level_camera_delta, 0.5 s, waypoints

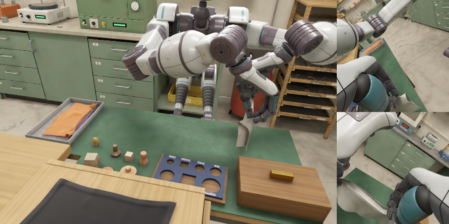R 285 405 647, -1 100 0, 97 2 -24, 0, tips 23 51 151, 31 71 154, 6 69 153. L 320 405 800, 1 100 0, 97 -1 -24, 0, tips 21 -51 151, 30 -69 154, 6 -68 153. Camera 576, 1 53 85, 100 -3 0

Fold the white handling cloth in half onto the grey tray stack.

R491499501t501511496i499491497m500497499 L491500501t502489496i499509497m500502499
